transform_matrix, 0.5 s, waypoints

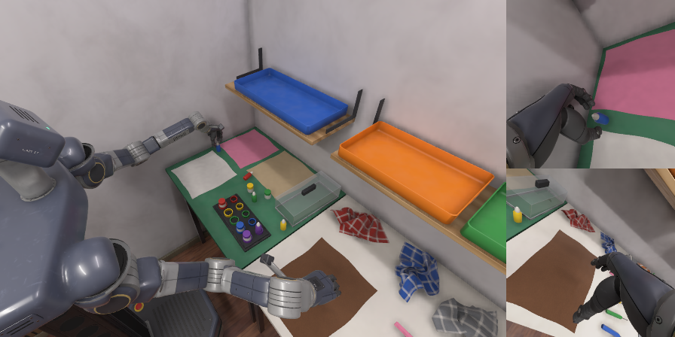R 479 -431 163, 0 0 -100, 100 0 0, 96, tips 15 -12 123, 21 106 124, 4 106 125, -13 107 122, -28 104 102. L 647 462 66, -1 0 -100, -79 -62 0, 44, tips 15 -17 124, 24 -76 125, 6 -76 125, -10 -40 66, -21 -39 60. Base. Camera 233 -584 915, 37 62 -69, 82 -56 -6
right matrix: 0.000 1.000 -0.002 0.479 1.000 0.000 -0.002 -0.431 -0.002 -0.002 -1.000 0.163; gripper: 0.096; thumb: 0.015 -0.012 0.123; index: 0.021 0.106 0.124; middle: 0.004 0.106 0.125; ring: -0.013 0.107 0.122; little: -0.028 0.104 0.102
left matrix: 0.616 -0.788 -0.005 0.647 -0.788 -0.616 0.003 0.462 -0.005 0.002 -1.000 0.066; gripper: 0.044; thumb: 0.015 -0.017 0.124; index: 0.024 -0.076 0.125; middle: 0.006 -0.076 0.125; ring: -0.010 -0.040 0.066; little: -0.021 -0.039 0.060
base: 0.000 0.000 0.000

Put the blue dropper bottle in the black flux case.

right matrix: 0.000 1.000 -0.002 0.479 1.000 0.000 0.000 -0.431 0.000 -0.002 -1.000 0.163
left matrix: 0.616 -0.788 -0.004 0.648 -0.788 -0.616 0.003 0.462 -0.005 0.001 -1.000 0.040; index: 0.023 -0.076 0.125
